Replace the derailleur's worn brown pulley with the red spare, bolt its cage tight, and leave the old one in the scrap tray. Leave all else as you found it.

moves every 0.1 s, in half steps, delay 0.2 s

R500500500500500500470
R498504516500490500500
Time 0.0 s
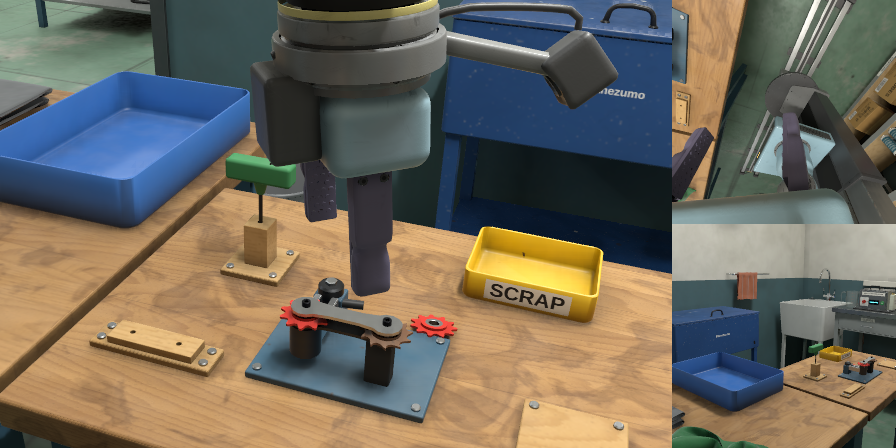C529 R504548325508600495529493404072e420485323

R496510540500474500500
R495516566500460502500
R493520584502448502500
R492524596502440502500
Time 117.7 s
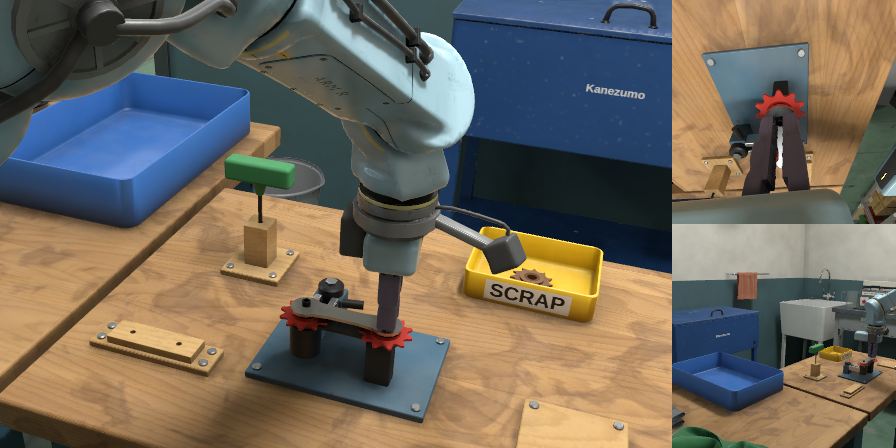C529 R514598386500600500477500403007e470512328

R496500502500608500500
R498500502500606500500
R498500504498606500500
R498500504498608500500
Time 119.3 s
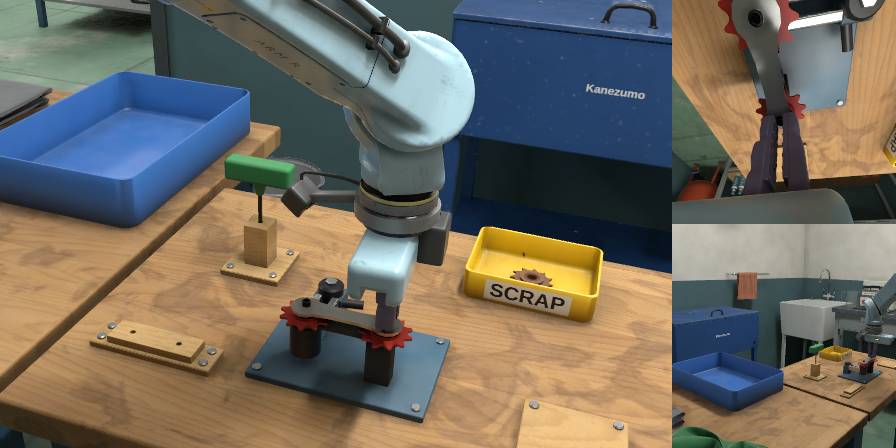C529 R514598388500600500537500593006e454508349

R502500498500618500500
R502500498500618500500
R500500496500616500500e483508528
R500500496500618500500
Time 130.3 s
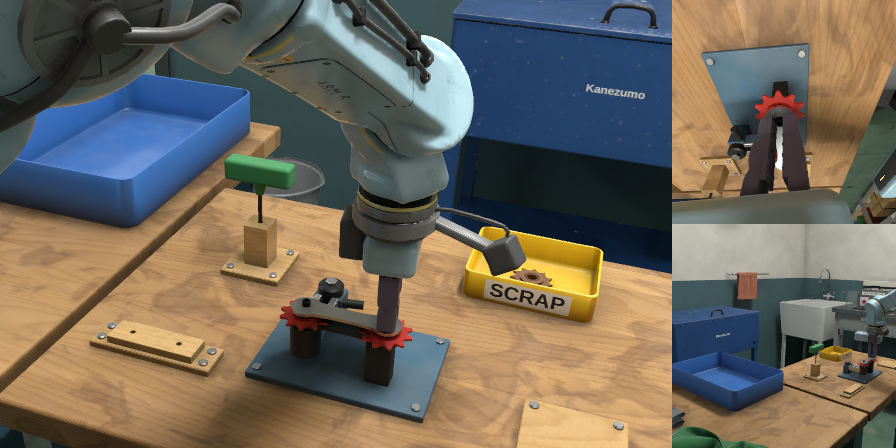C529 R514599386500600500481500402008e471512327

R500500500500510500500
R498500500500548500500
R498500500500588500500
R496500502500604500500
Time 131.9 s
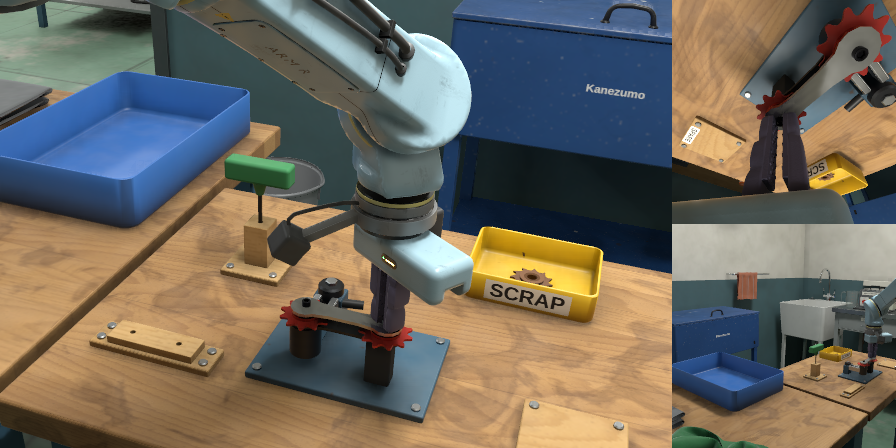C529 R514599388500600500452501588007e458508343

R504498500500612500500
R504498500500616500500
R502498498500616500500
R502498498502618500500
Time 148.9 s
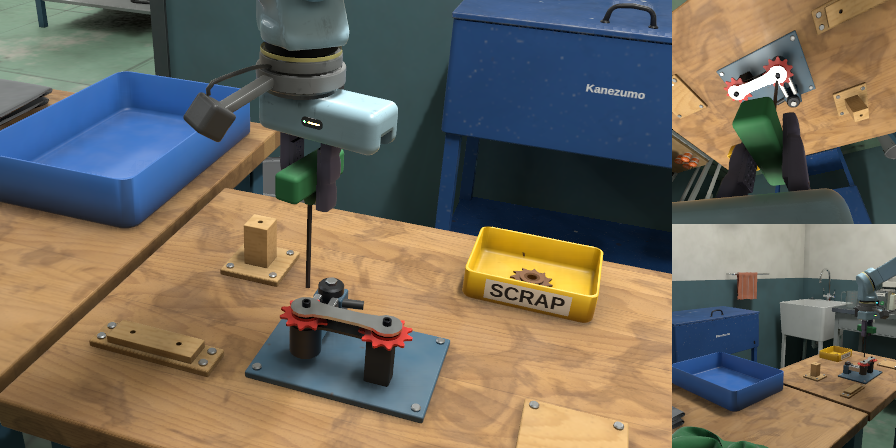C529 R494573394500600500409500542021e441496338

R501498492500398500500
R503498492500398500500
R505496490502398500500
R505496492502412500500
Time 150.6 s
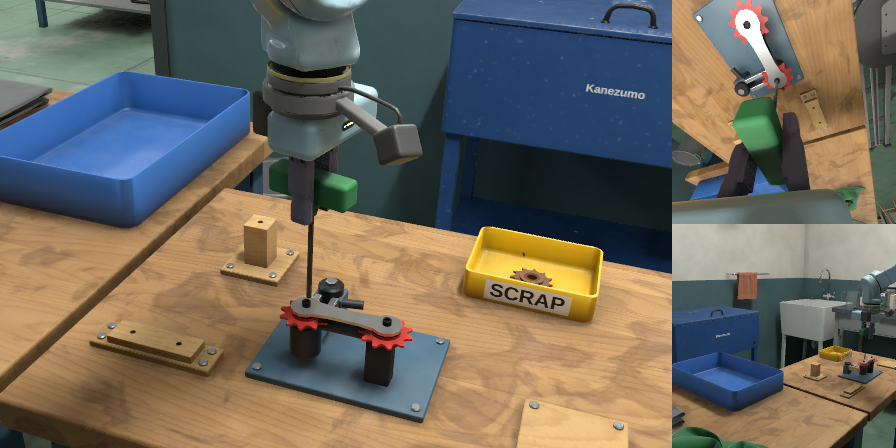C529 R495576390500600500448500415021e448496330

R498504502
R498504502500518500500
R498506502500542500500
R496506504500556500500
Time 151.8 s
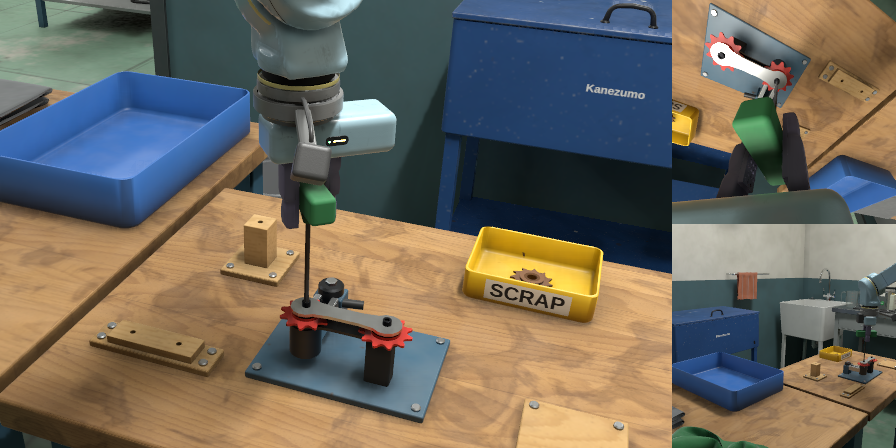C529 R494578392500600500406500465021e445496334

R501502510500610500500
R503502510500610500500e494502517
R505502509500612500500e494504517
R507502509500610500500
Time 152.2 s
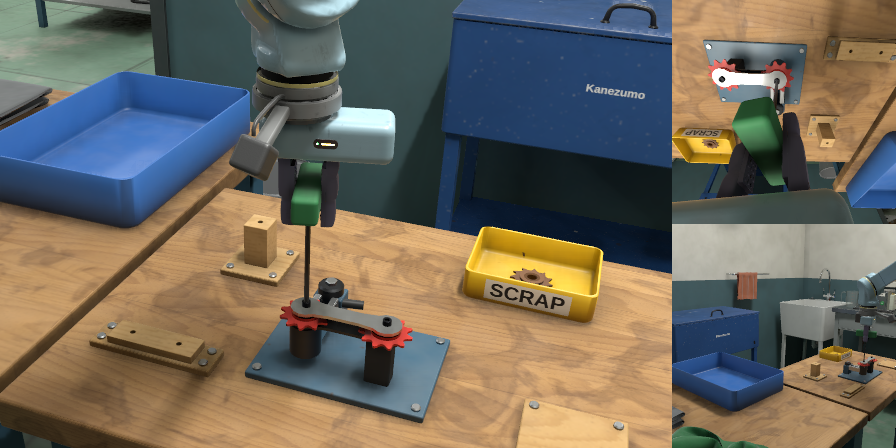C529 R494578393500600500401500517021e443496337

R507502507500612500500
R510502505500616500500
R512502503500616500500
R512502501500620500500
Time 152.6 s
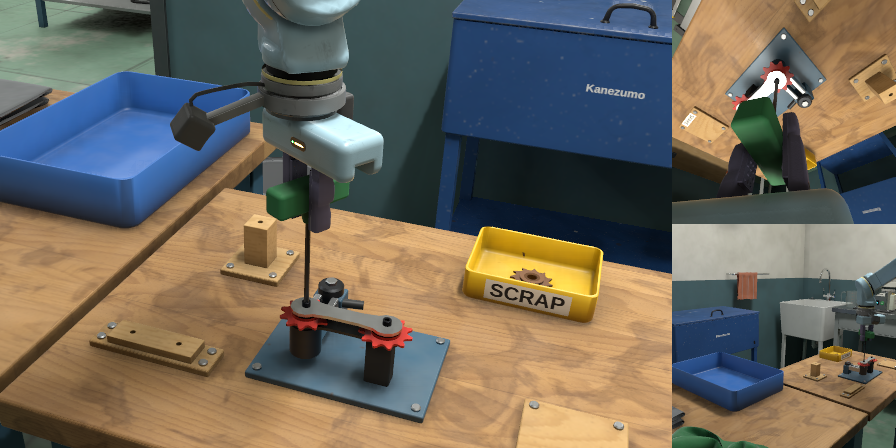C529 R494578395500600500444500583021e441497342

R512502497500622500500
R511502495500622500500
R509502493500612500500
R507502493500576500500
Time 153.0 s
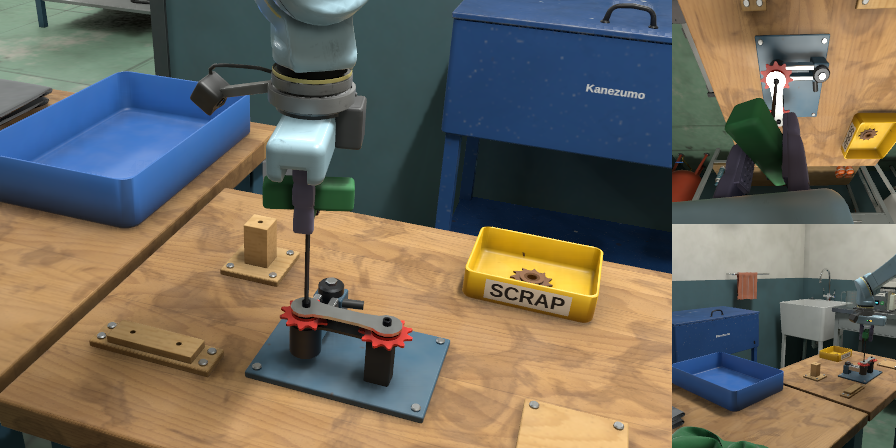C529 R497578396500600500524500597023e438498347

R503502494500544502500
R503502494500532500500
R503502494500530500500
R503500494500528500500
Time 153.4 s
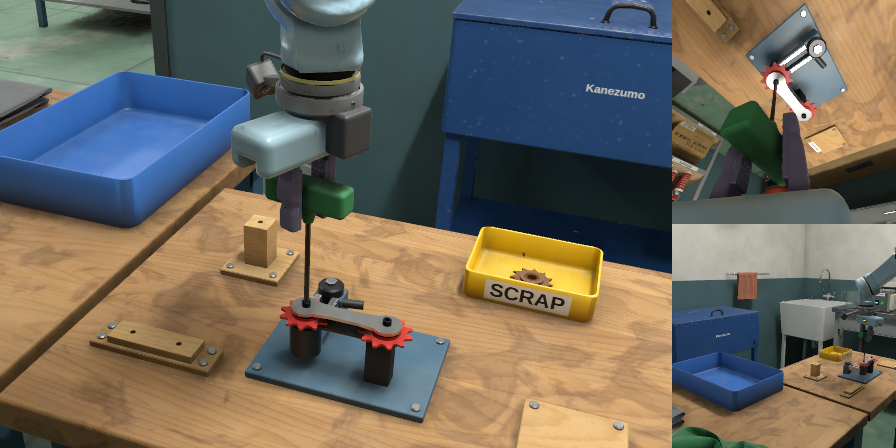C529 R498578396500600500569500572025e436499350

R501500494500528500500
R501500494498528500500
R501500494498528500500
R501500494500528500500
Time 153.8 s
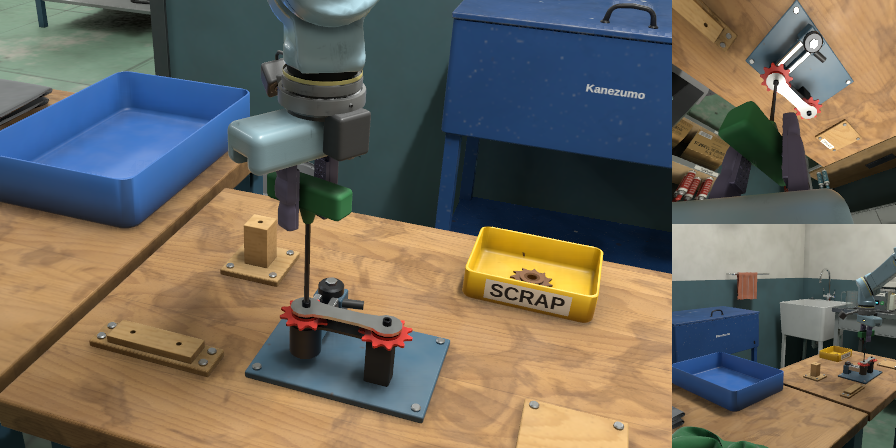C529 R498578396500600500578500562026e436499350

R501500492500528500500
R501500492498530500500
R501500492498534500500
R501500492498544500500
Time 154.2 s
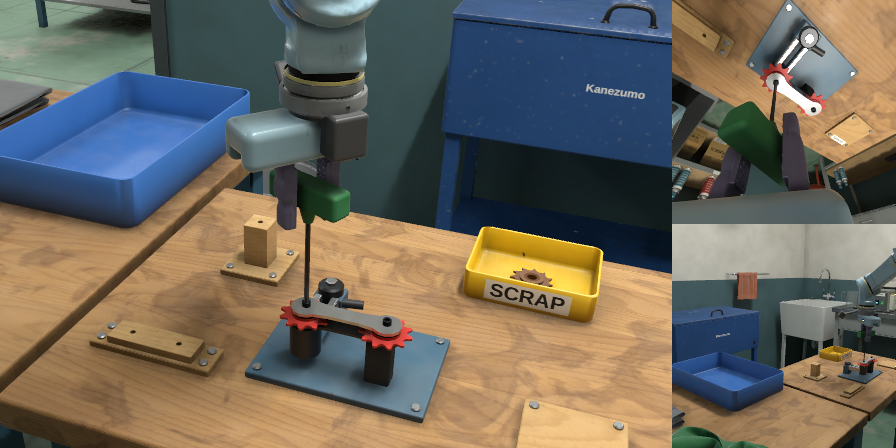C529 R498578395500600500585500552026e435499351

R501500490498558500500
R499500490498562500500
R499500490498564500500
R497500490498564500500
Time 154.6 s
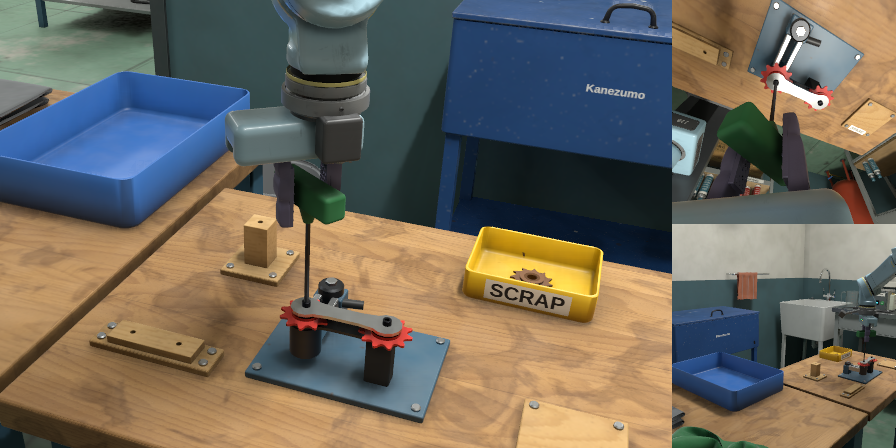C529 R499578395500600500595500530027e434500352

R497500490498566500500
R495500491498564500500
R495500491498566502500e491500507
R493500491500566502500
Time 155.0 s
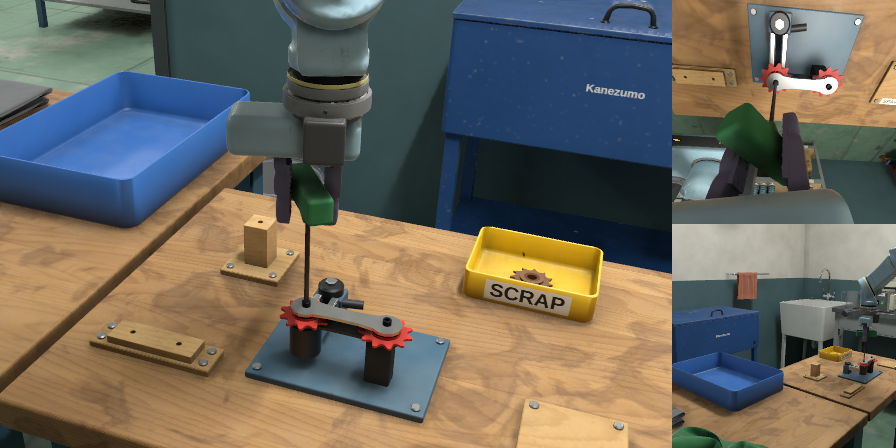C529 R499578394500600500600500492028e432500354

R493500493500562502500
R493500493498550502500
R492500495498538502500
R492500497500534502500
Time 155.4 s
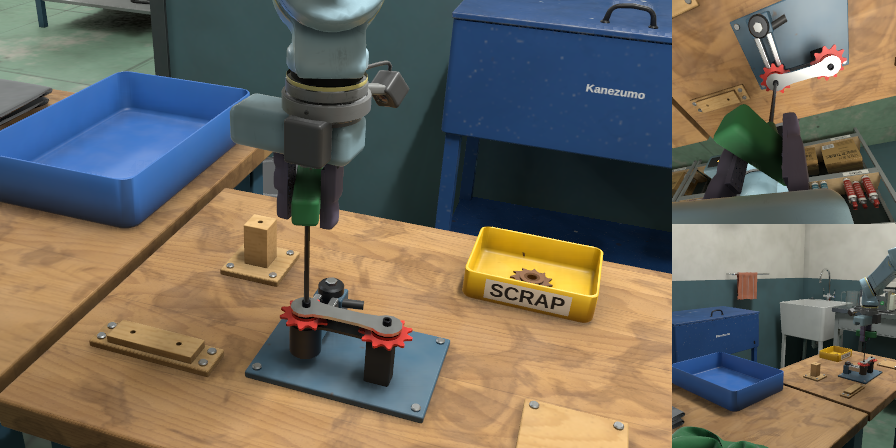C529 R499578392501600500589500455029e431500356

R492500497500532504500
R492500497500532504500
R492500497500532502500
R492500497498532502500
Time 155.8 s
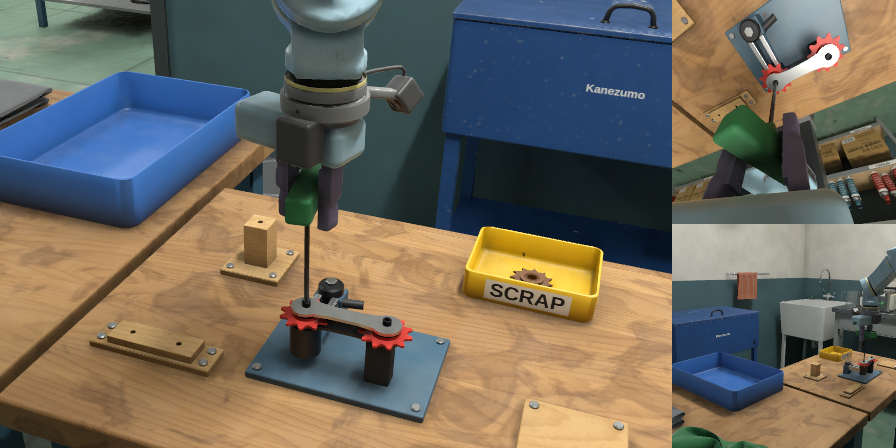C529 R499578392501600500581500442029e430500357

R492500497498532504500
R492500499500534504500
R498498500500498500500
hold
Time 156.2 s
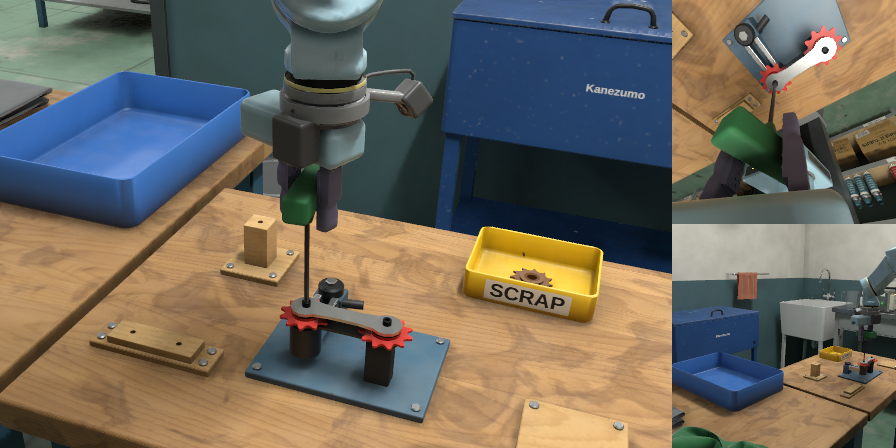C529 R499578392501600500574499433031e429500357

hold
hold
hold
R500498502500472500500
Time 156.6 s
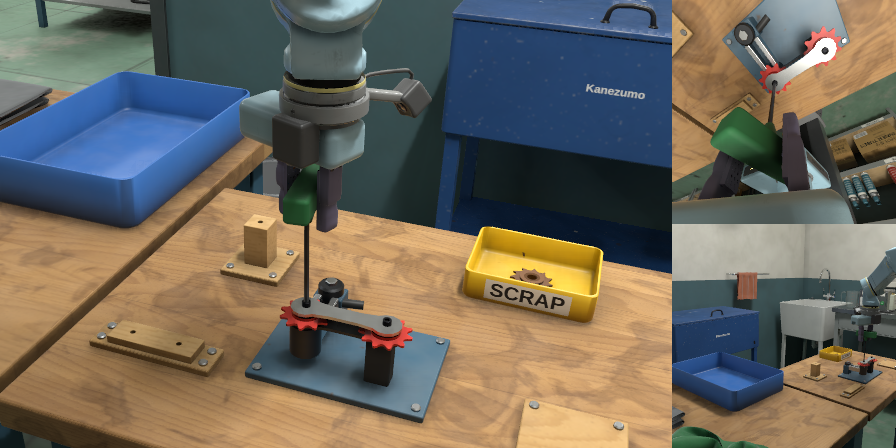C529 R499578392501600500576499435032e429500357

R502498504500442500500
R502498504502430500500
R504498504500434500500
R502498502500458500500
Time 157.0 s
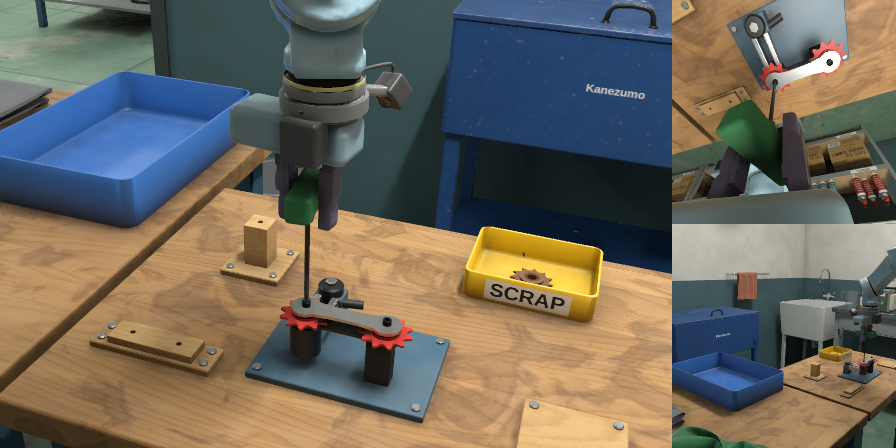C529 R499578392501600500591499460025e430500356

hold
hold
hold
R502496498
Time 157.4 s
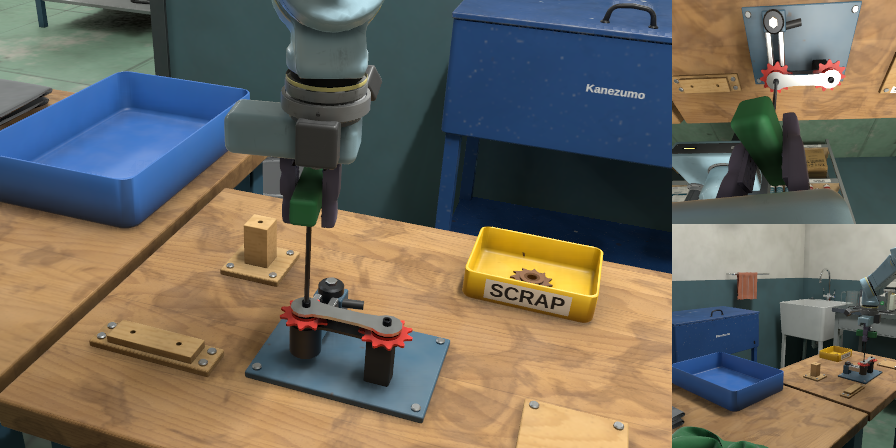C529 R499578393500600501599500485021e432499354

R502494498
R502490498
R502488498498496498500
R502488502498470500500
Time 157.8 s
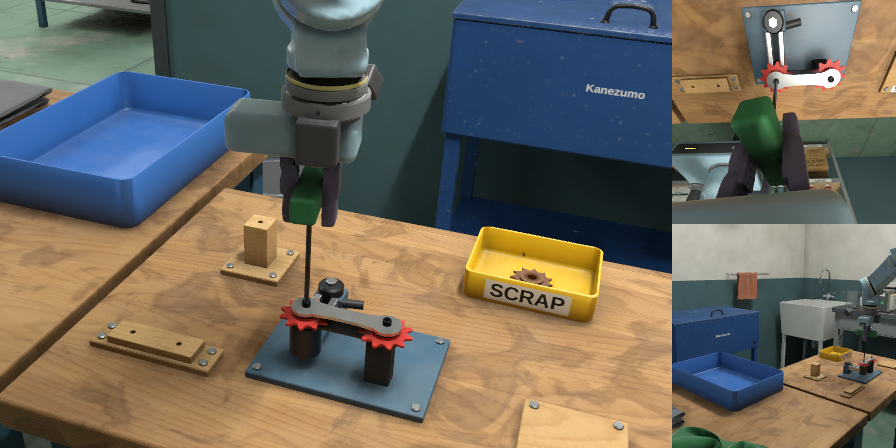C529 R499577393500600501599500484021e432499354

R501490506500442500500
R503490506500418500500
R503490506500404500500
R506494505500398500500
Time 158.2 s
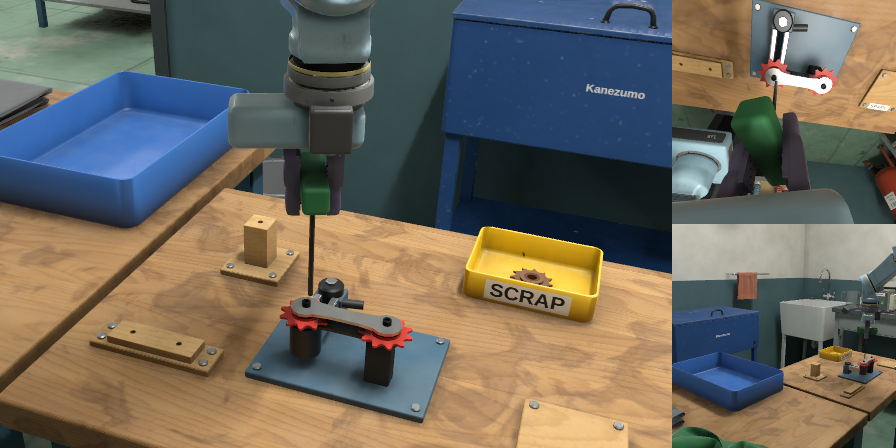C529 R500575393501600501599499515021e433499352

R506496501500398500500
R506498501500394500500
R506498499500396500500
R506498497500394500500
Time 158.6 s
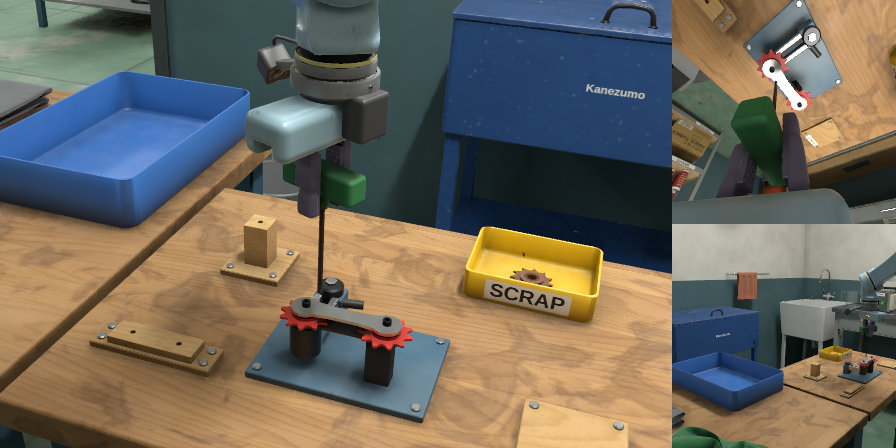C529 R501573394500600501560499580021e437498348

R504498496500398500500
R505498494500398500500
R505498492500396500500
R507498491500394500500
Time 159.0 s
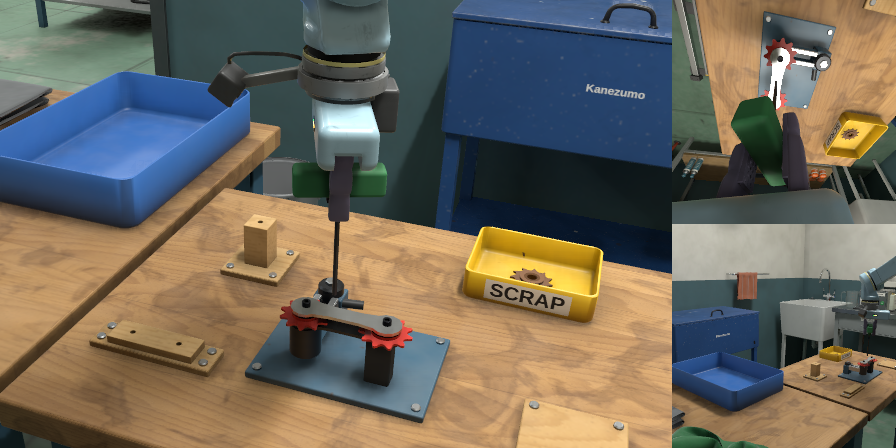C529 R502573393499600500484499599021e442498344

R507498489500396498500
R507498487502396498500
R509498487502396500500
R511500487500400500500e523502474
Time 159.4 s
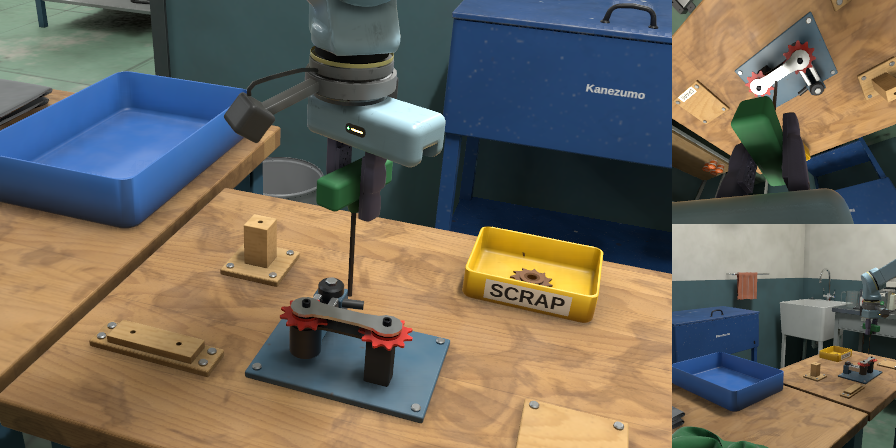C529 R504573391500600500418500557021e445498340

R512500485500400500500
R514498485502400500500
R518498486502398498500
R517498488500402498500
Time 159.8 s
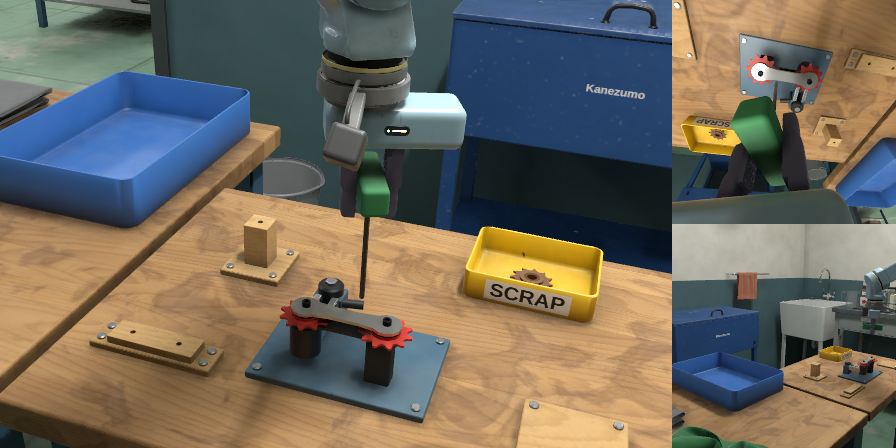C529 R506573388499600500402499482021e450498334

R517498488500402500500
R521498490502402500500
R521498490502402500500
R519498492500408500500
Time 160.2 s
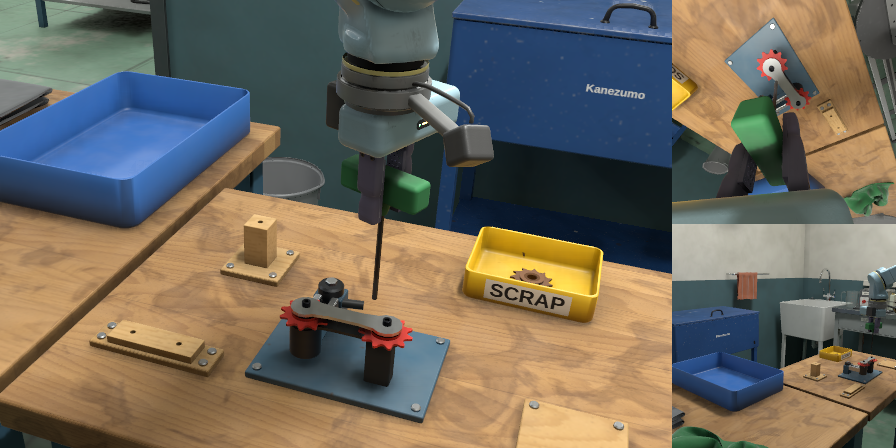C529 R510572386500600500441500420021e454500330

R519500494500420500500
R512498497500448500500
R504498498500476500500
hold
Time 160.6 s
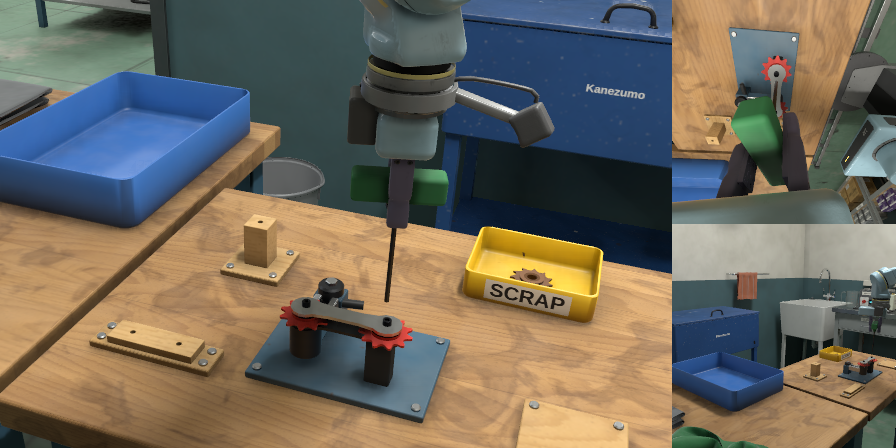C529 R514572384500600500501500400021e459502327

hold
R500502500
R504512500500498500500
R508520501500496498500
R504520502
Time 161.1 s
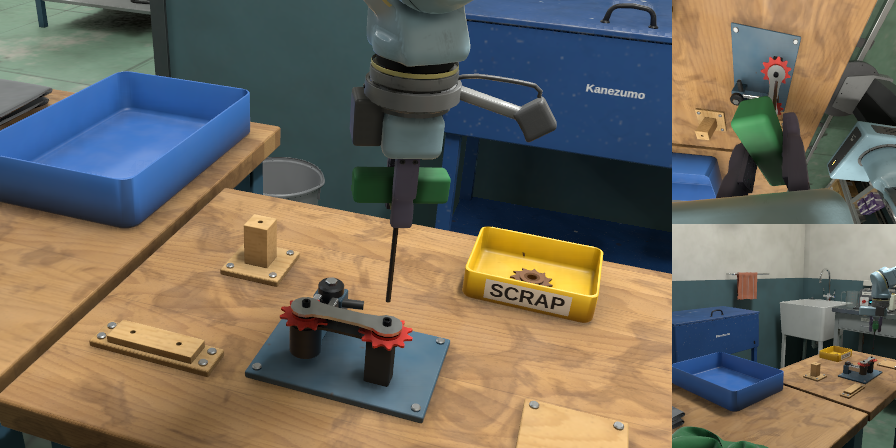C529 R515572384500600500506500400021e460503326

R496512502
R496508502
R498506502
R498506500
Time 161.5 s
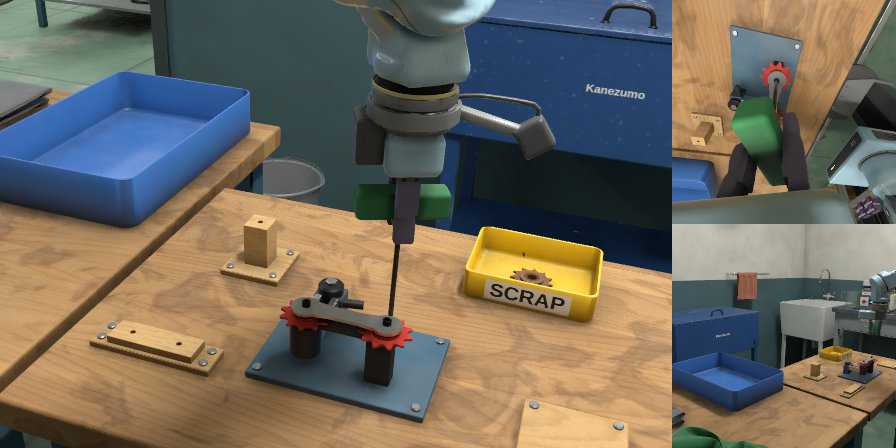C529 R515576384500600500508500400021e461503327

R496506500500504500500
R496506500500524500500
R496506502500546502500
R496508502500558502500
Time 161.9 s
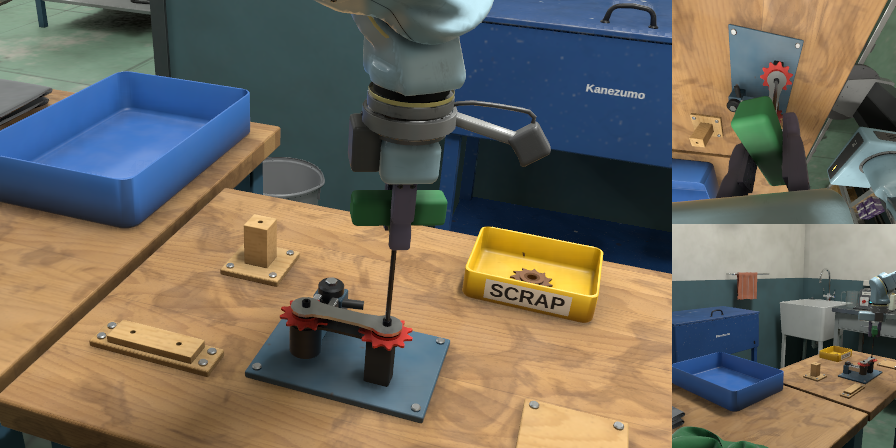C529 R515577384501600500507500400021e461503327

R494508501500560502500
R494508503498560500500
R494508503498562502500
R496508504500560502500
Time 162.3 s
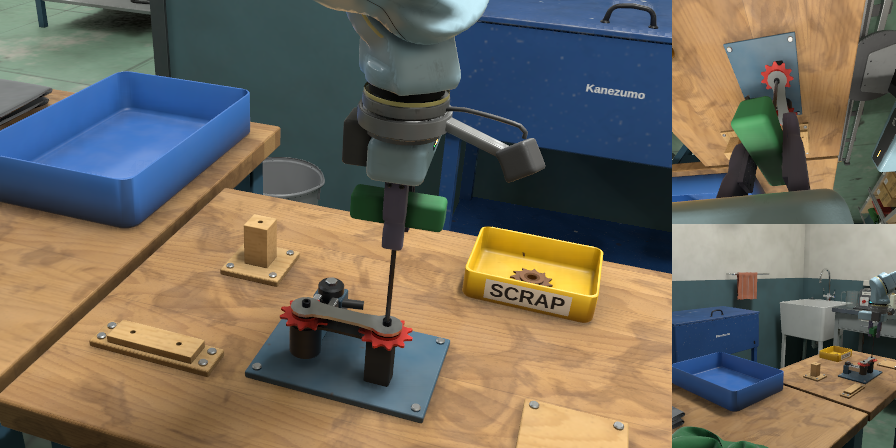C529 R514577384500600501468501405021e459502329

R496508504500558502500e497500506
R495506506500560500500
R495506506500560500500
R495502506500560500500
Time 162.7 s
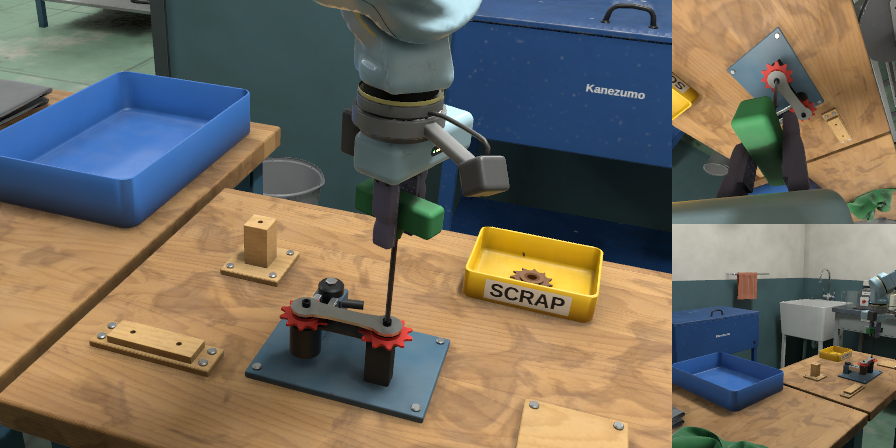C529 R512577385500600500430500429021e457502331

R497502506500554502500
R498502504500534502500
R500502502500514502500
hold
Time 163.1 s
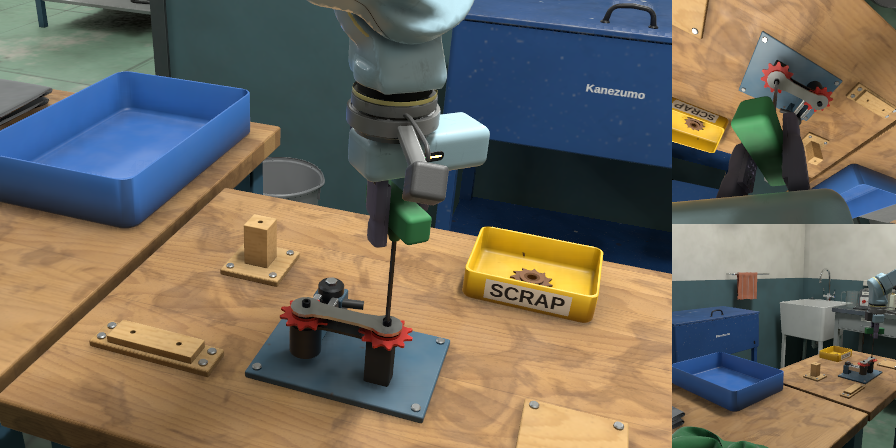C529 R512578386500600500406500465021e455501334

hold
R500502504502546502500
R499502508502590502500
R499502510500606500500
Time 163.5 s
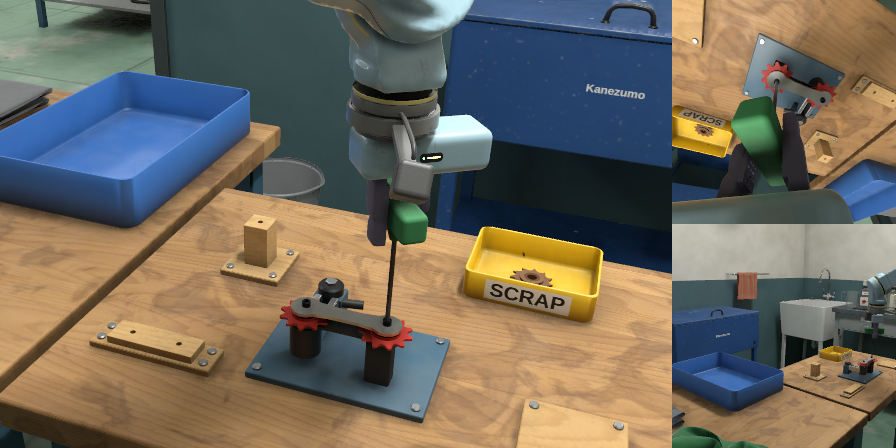C529 R512578386500600499404500470021e455501334

R501502510500610500500
R505502511500612502500
R507502509502612502500
R507502507502616500500
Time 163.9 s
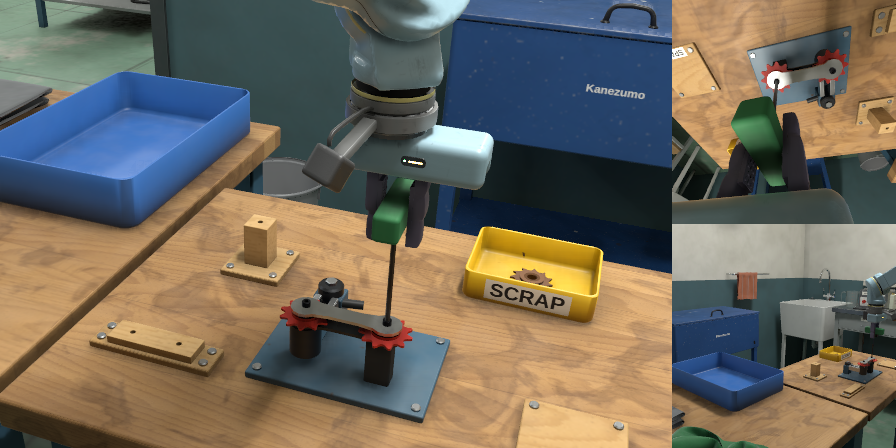C529 R512578388500600500409500542021e452501339

R509502507500616500500
R510502503500618502500
R510502501502618500500
R510502499500618500500
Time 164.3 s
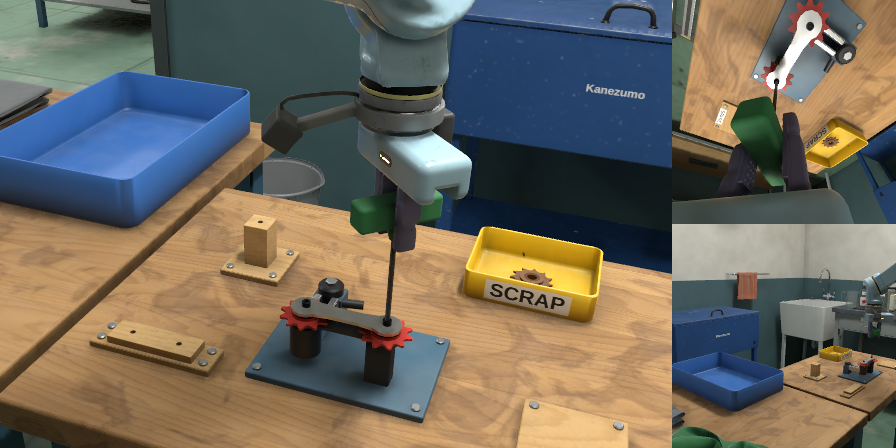C529 R513578390500600500469500595021e450503345

R510502497500620502500
R509502495502610502500
R507502495500586500500
R503502494500560500500e495502506
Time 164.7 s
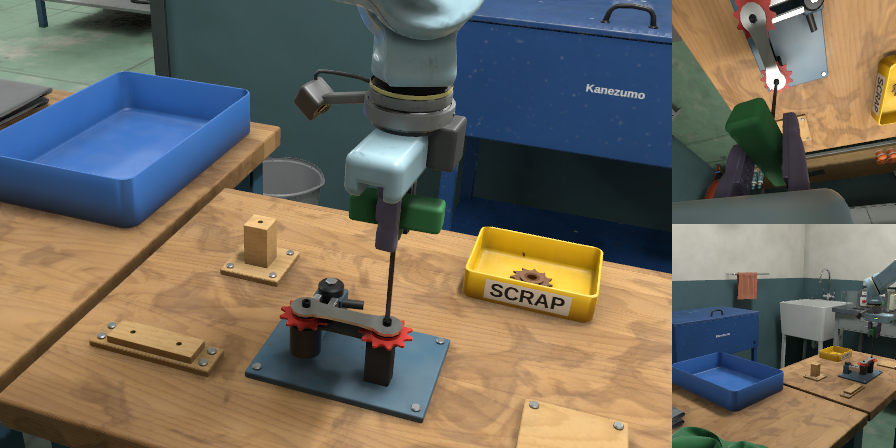C529 R515578390500600500549500587023e447504350

R503502494500550500500
R503502494500548500500
R501502494500548500500
R501500494500546500500
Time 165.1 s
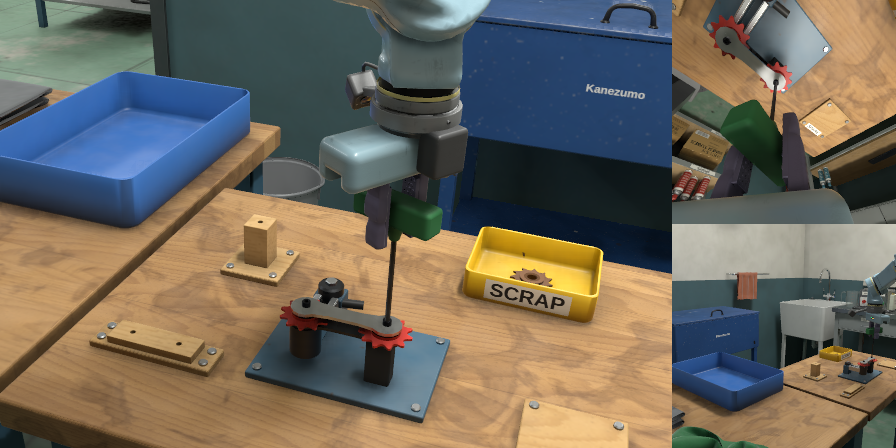C529 R516578389500600500582500557024e446505352

R501500494500542500500
R500500496502532500500
R498500496502528500500
R498500496500528500500
